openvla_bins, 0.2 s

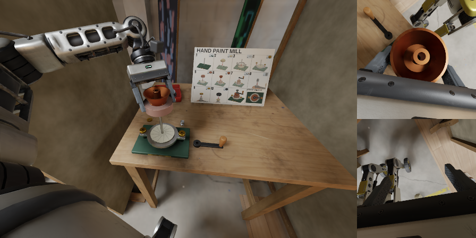R 441 214 146, 0 74 67, 91 28 -31, 110. L -64 -50 380, 29 94 18, -86 34 -37, 91. Base. Head 25 42. Camera 412, 0 -74 -67

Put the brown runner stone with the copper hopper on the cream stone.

128 128 128 128 128 128 255 128 130 130 128 128 128 186 128 128 128 128 128
